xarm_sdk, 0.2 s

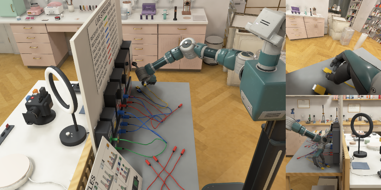R 540 -573 26, 23 -39 -89, -80 -60 5, 17, tips 21 22 125, 21 59 125, 5 48 120, -10 40 66, -21 39 60. Base. Camera 576 896 972, 0 -81 -58, -100 3 -3
arm.set_servo_cartesian([539.6, -572.9, 25.8, 176.7, -26.8, -51.7])
arm.set_gripper_position(151)
arm.move_thumb(20.9, 21.7, 124.9)
arm.move_index(20.7, 59.4, 125.4)
arm.move_middle(4.8, 48.0, 119.8)
arm.move_ring(-9.8, 40.3, 65.8)
arm.move_little(-21.4, 39.3, 59.8)
base.move(0.0, 0.0, 0.0)

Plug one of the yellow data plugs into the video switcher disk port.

arm.set_servo_cartesian([541.3, -572.9, 20.5, 181.0, -26.8, -54.7])
arm.set_gripper_position(150)
arm.move_thumb(21.0, 21.9, 124.9)
arm.move_index(20.6, 59.3, 125.4)
arm.move_middle(4.8, 48.2, 119.9)
arm.move_ring(-9.5, 40.1, 65.1)
arm.move_little(-21.5, 39.0, 59.4)
base.move(-0.1, 0.0, 0.0)
